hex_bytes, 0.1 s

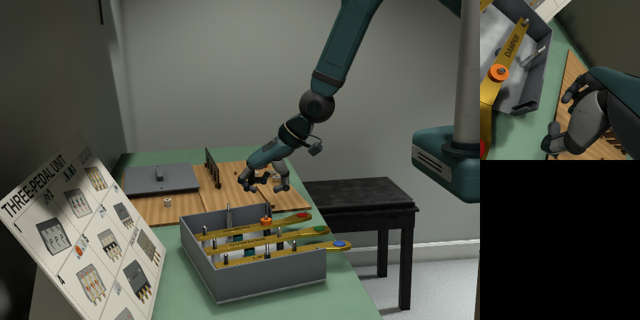R 40 403 1163, -1 98 19, -100 -2 5, 21, tips 17 21 107, 17 73 107, 6 43 74. Base. Camera 1261, -1 27 96, 100 4 0

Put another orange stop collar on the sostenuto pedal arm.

6D481484A8267E5889C51800800800800800800800800800800800800
